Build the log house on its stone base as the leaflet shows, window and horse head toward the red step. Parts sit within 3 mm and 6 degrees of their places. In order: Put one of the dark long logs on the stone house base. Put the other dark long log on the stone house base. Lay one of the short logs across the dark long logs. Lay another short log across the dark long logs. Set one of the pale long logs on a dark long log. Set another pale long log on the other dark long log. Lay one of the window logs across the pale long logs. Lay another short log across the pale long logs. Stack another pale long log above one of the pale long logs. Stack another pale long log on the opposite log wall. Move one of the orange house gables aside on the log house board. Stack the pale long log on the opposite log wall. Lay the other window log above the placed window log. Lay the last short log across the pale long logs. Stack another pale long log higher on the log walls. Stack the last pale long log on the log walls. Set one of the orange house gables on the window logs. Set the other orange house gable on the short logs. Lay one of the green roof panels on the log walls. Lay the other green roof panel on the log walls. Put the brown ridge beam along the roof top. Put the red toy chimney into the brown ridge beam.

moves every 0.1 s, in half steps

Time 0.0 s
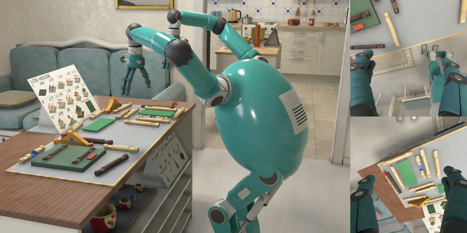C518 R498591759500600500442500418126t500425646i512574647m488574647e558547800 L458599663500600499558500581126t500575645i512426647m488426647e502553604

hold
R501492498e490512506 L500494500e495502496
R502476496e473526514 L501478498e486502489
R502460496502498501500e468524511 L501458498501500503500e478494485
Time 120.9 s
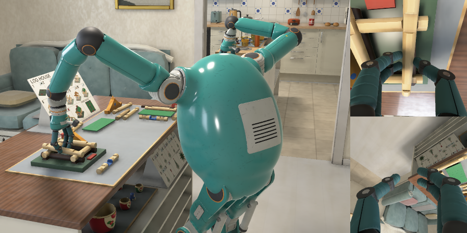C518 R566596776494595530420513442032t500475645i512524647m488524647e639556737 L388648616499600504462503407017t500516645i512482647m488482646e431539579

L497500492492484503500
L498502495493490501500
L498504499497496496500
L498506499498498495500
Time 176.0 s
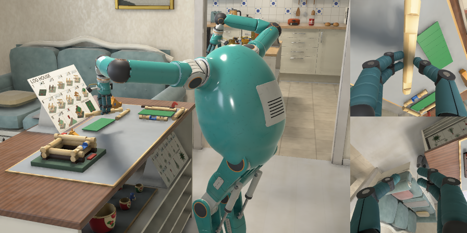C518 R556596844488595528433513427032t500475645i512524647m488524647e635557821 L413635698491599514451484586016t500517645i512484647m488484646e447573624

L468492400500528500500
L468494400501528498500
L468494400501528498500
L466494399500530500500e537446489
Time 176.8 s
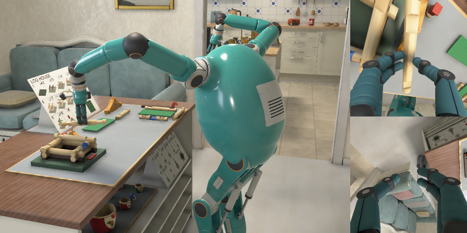C518 R556596844488595528433513427032t500475645i512524647m488524647e635556821 L400633655500598518490482598006t500512644i512488645m488488645e464548616

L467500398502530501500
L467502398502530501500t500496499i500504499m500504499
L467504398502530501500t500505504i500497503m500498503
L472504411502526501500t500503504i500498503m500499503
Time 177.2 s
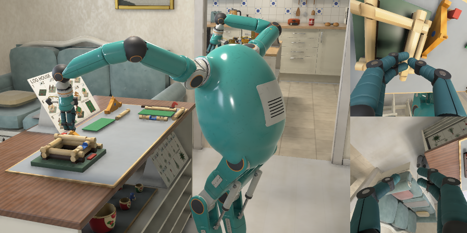C518 R556596844488595528433513427032t500475645i512524647m488524647e635556821 L393633633503598520511480597000t500508643i512492645m488491645e462551615

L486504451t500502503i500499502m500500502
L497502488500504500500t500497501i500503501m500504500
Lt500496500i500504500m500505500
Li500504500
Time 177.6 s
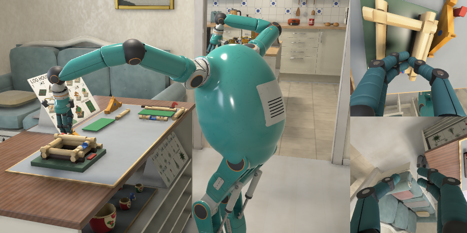C518 R556596844488595528433513427032t500475645i512524647m488524647e635556821 L392633629504598521515479597000t500506645i512493646m488494647e461554615

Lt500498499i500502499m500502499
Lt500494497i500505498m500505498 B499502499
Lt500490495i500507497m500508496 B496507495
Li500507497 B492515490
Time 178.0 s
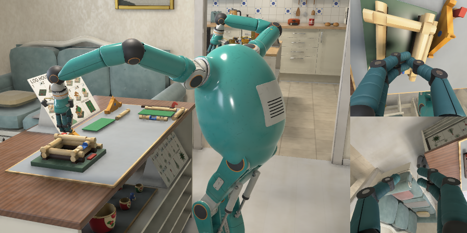C518 R557596843488595528433513427032t500475645i512524647m488524647e636556819 L391633629504598520516480597000t500504644i512496645m488496646e460554615

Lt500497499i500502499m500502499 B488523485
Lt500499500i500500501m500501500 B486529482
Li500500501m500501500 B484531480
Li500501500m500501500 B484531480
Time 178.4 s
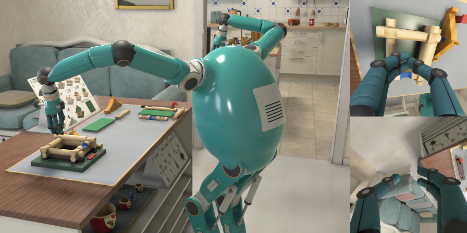C518 R561596829490595529429513431032t500475645i512524647m488524647e638556803 L383633625506598520521479596000t500504645i512495647m488495646e452554608

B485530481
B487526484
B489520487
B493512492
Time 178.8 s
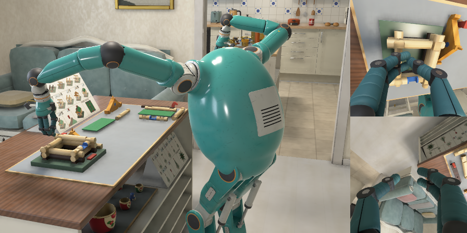C518 R563596817491595530426514434032t500475645i512524647m488524647e640556787 L377633621507598520525479594000t500504645i512495646m488495646e444554601

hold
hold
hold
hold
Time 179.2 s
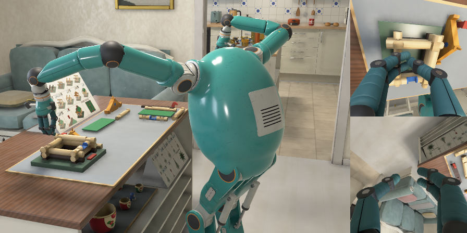C518 R564596818491595529426513435032t500475645i512524647m488524647e640556785 L377633622506598520525479594000t500504645i512495646m488495646e444554600

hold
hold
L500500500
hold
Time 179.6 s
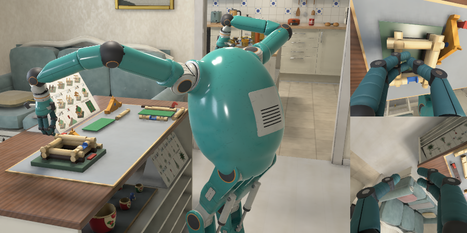C518 R564596817491595529426513435032t500475645i512524647m488524647e640556785 L377633622506598520525479594000t500504645i512495646m488495646e444554600

hold
L501500503
L504494515497500501500t500501500i500499500m500499500
L507490532495502502500t500509500i500492500m500492500
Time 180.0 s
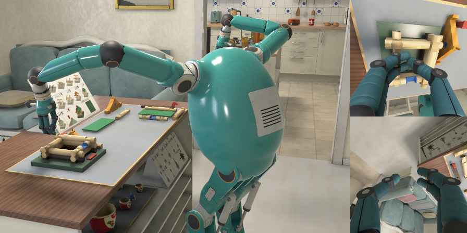C518 R564596817491595529426513435032t500475645i512524647m488524647e640556785 L377632624506598518526481595000t500505645i512495646m488495646e444553600

L510494554494502504500t500517501i500484500m500484500
L513500569491504505500t500518500i500483500m500483500
L516504581489504504500t500513500
L519508589489504504500t500506500
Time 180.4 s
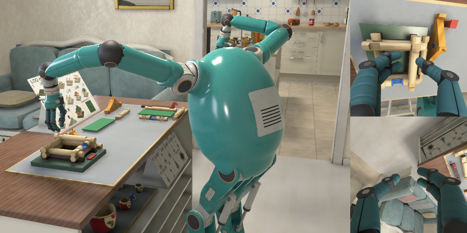C518 R564596817491595529426513435032t500475645i512524647m488524647e640556785 L380633639504599511529488595027t500523645i512479646m488479646e443553601

L518510591489504504500
L518512587487504505500
L517512579489502504500
L513512566492502503500
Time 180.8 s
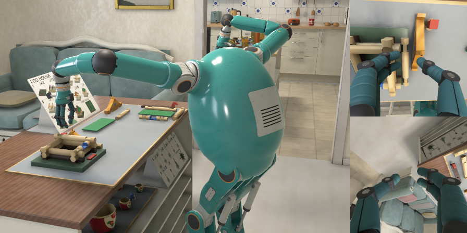C518 R564596817491595529426513435032t500475645i512524647m488524647e640556785 L384635657501600503531497595030t500524645i512477646m488477646e437561604

L510514549495502502500
L508512530496502503500
L504506515
hold
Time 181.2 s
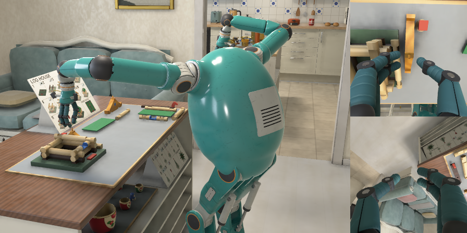C518 R564596817491595529426513435032t500475645i512524647m488524647e640556785 L385637663499600500532500595030t500524645i512477646m488477646e434567607

hold
hold
L498516499499500497500
L497530501
L496544503498500499500
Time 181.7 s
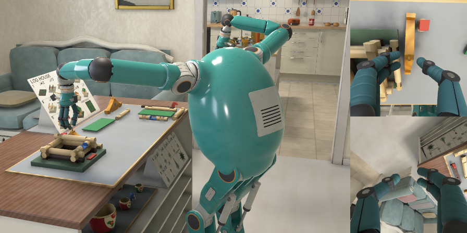C518 R564596817491595529426513435032t500475645i512524647m488524647e640556785 L385640663500600500532500595030t500524645i512477646m488477646e433569608

L499548502
L499546502
L500536500
L500524500
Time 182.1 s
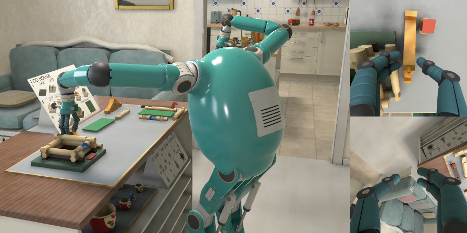C518 R564596817491595529426513435032t500475645i512524647m488524647e640556785 L384650663501600499533500595030t500524645i512477646m488477646e432574609

L500514500
hold
hold
hold
Lt500495500i500504500m500504500
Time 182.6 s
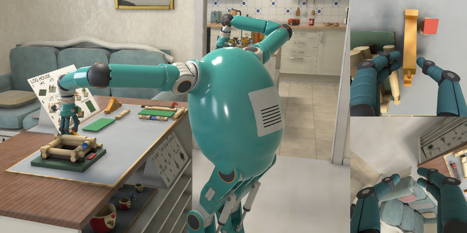C518 R564596817491595529426513435032t500475645i512524647m488524647e640556785 L384652663500600499532501595030t500524645i512477646m488477646e431574609

hold
Lt500495500i500504500m500504500
Lt500495500i500504500m500504500
Lt500495500i500504500m500504500
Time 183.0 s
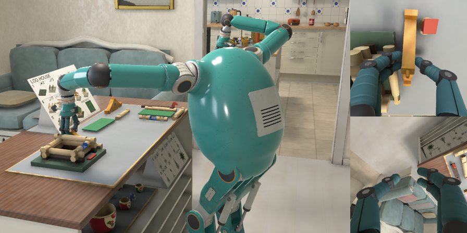C518 R564596817491595529426513435032t500475645i512524647m488524647e640556785 L384652663500600499533501595020t500519646i512481646m488481646e431574609

Lt500501500i500504500m500504500
Lt500497499i500501500m500501500
Lt500493497i500504498m500504498
Lt500487495i500506497m500506497
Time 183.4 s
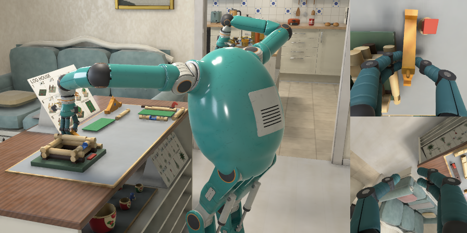C518 R564596817491595529426513435032t500475645i512524647m488524647e640556785 L384652663500600499532501595018t500518645i512482646m488482646e432574609

Li500507497m500507497
L500494500i500508498m500508498
L500484500
L500470500
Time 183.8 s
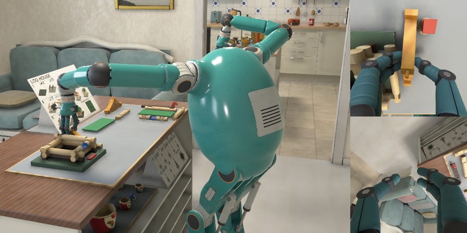C518 R564596817491595529426513435032t500475645i512524647m488524647e640556785 L384649663500600499532500595017t500517645i512482646m488482647e432574609

L501458498i500508497m500508497
L500446500
L502434505
L508444530
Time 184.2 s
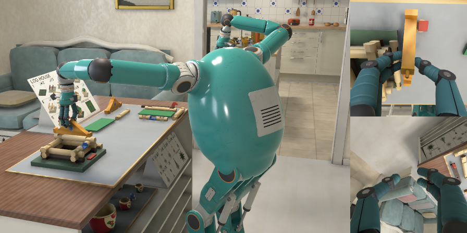C518 R564596817491595529426513435032t500475645i512524647m488524647e640556785 L385637664500600499532501595017t500517645i512483646m488483646e433569608

L517470566
L523492591
L523498600e469540560
L521508590e473538560
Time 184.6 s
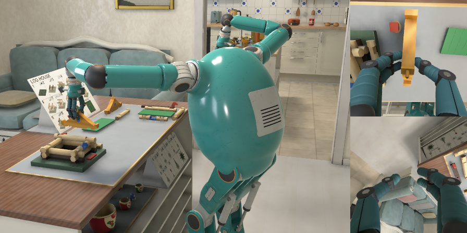C518 R564596817491595529426513435032t500475645i512524647m488524647e640556785 L389635684500600500533500595017t500517645i512483646m488483646e427577617

L519526571
L514548545501500498500
L504552520
L501554503
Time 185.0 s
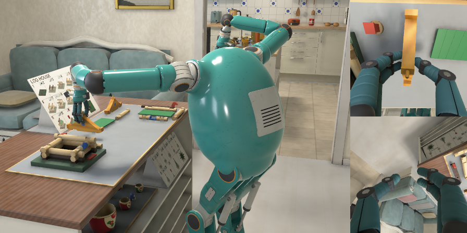C518 R564596817491595529426513434032t500475645i512524647m488524647e640556785 L391645692501600499532500595017t500517645i512483646m488483646e424584625

L501546498
L500532500
L498520499
L498508499
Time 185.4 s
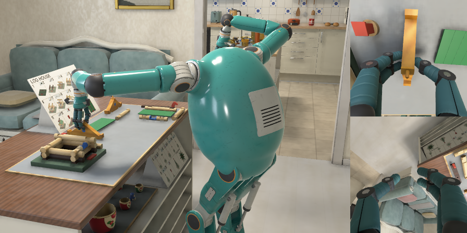C518 R564596817491595529426513434032t500475645i512524647m488524647e640556785 L391651691501600500532500595017t500517645i512483646m488483646e424587625

L500502500
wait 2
Lt500495499i500504499m500504499
Lt500499500i500501500m500501500
Lt500501500i500498500m500498500
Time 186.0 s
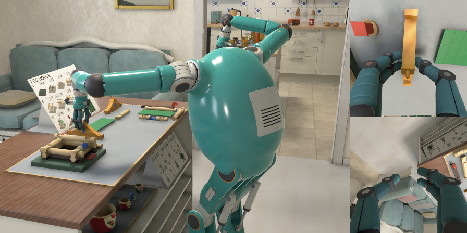C518 R564596817491595529426513435032t500475645i512524647m488524647e640556785 L391652691501600500532500595018t500518646i512482646m488482646e424587625

Lt500502500i500497500m500497500
Lt500504500i500496500m500496500
hold
hold
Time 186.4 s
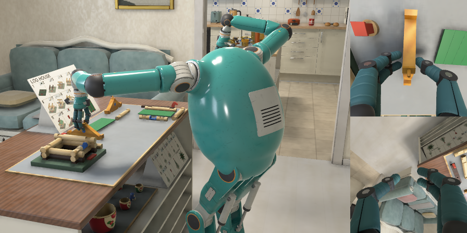C518 R564596817491595529426513435032t500475645i512524647m488524647e640556785 L391651691501600500532500595026t500521646i512479647m488479647e424587625

Lt500502500
Li500499500m500499500
hold
L500496500t500501500
L500488500
L500470500
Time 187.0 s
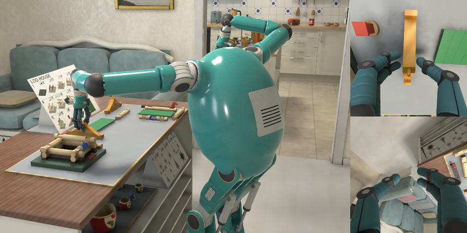C518 R564596817491595529426513435032t500475645i512524647m488524647e640556785 L391650692501600500532500595029t500524646i512477647m488477647e424587625

L500452500
L502440492496500503500
L506434478489500504500
L513446460480498504500
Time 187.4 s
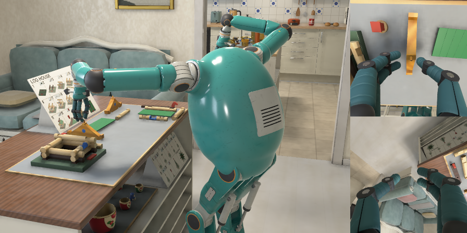C518 R564596817491595529426513435032t500475645i512524647m488524647e640556785 L392638689499600496532504595029t500524646i512477647m488477647e425581624

L517474442472496507500
L520498427466496510500
L520512425463496511500
L520520427466496510500
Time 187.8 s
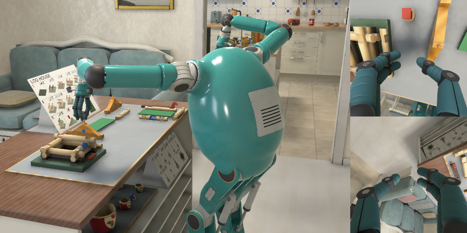C518 R564596817491595529426513434032t500475645i512524647m488524647e640556785 L396635675492596474529527592030t500524646i512477647m488477647e426577620

L520528425466496510500
L518532431466496510500
L515536441471498508500
L512536457480498506500
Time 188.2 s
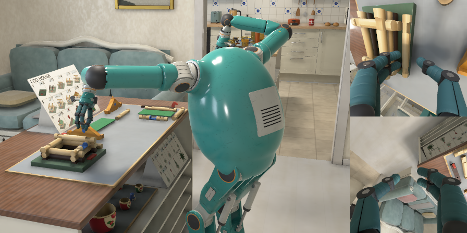C518 R564596817491595529426513434032t500475645i512524647m488524647e640556785 L400642659486587452524550583030t500524646i512477647m488477647e427578617

L508534470487498505500
L504526487492500503500
hold
L500502500500500500500
